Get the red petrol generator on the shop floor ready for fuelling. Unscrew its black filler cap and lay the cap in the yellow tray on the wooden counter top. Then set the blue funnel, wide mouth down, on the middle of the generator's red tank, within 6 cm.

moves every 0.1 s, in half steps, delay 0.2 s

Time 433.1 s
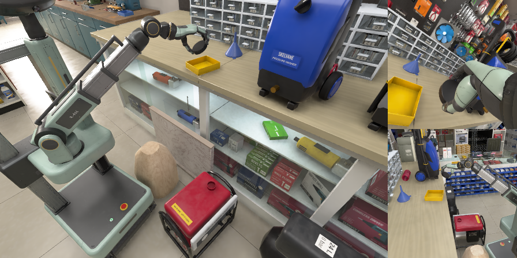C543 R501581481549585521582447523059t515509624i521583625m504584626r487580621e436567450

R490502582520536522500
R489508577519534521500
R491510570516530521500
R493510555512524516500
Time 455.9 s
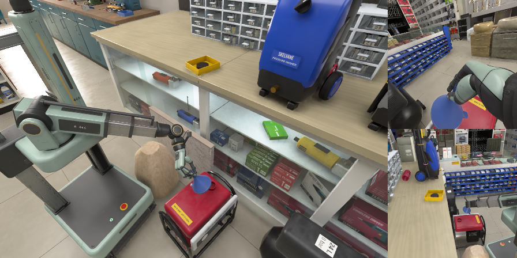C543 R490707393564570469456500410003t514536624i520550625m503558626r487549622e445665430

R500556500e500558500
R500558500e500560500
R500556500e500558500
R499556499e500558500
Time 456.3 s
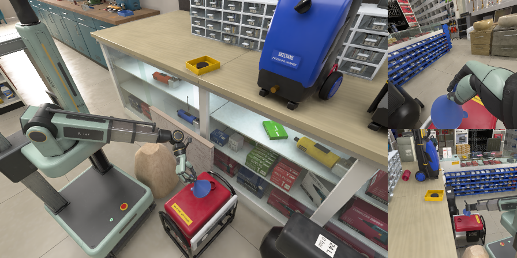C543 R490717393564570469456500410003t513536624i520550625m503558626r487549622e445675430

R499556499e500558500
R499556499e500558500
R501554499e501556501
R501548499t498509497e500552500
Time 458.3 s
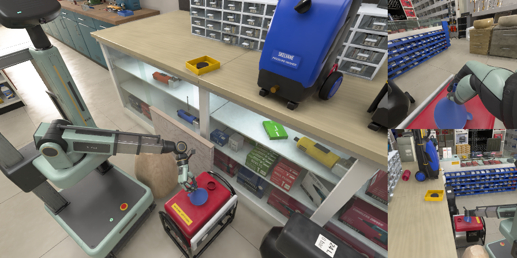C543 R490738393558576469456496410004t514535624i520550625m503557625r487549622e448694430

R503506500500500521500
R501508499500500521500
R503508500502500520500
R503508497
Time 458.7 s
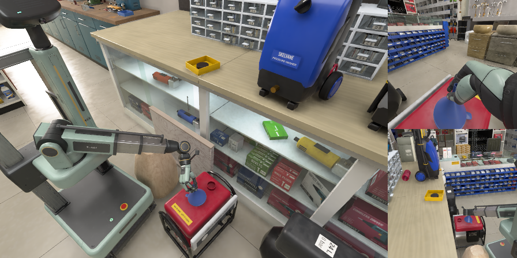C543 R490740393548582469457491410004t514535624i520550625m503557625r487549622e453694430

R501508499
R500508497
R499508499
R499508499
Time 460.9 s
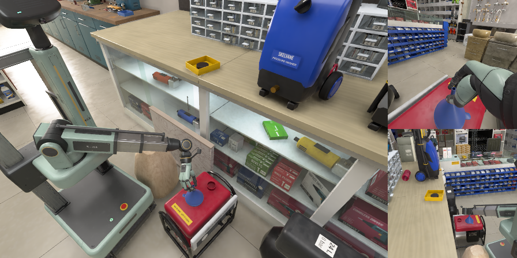C543 R489737394539587470458488410021t514527624i520560625m503565625r488557622e454691431

R488404508t500498500
R493422504t500501500
R496442501
R500464500
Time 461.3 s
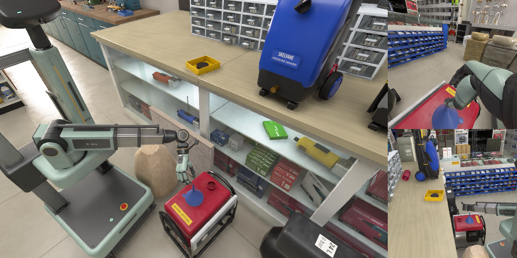C543 R486721396539587470458488410037t515520624i521572626m504573625r487573622e451678432

R499482499
hold
hold
hold
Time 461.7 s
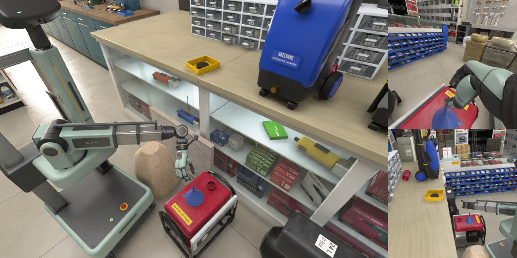C543 R486715396539587470458488410036t515521624i521572626m504573625r487573622e450672432

hold
hold
hold
hold
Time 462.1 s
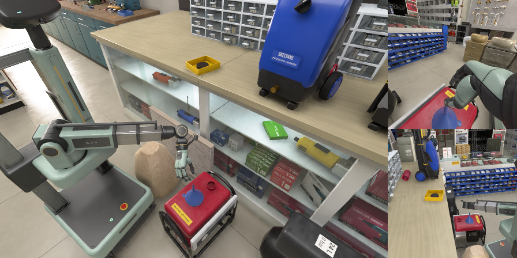C543 R485715396539587470458488410036t515521624i521572626m504573625r487573622e450671432

hold
hold
hold
hold
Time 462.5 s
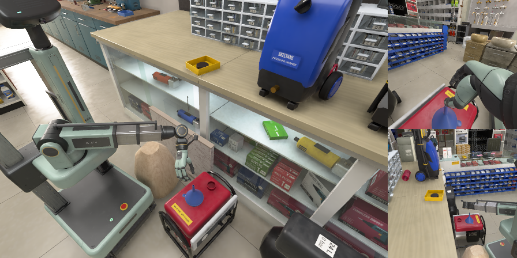C543 R485715396539587470458488410036t515521624i521572626m504573625r487573622e450671432

done
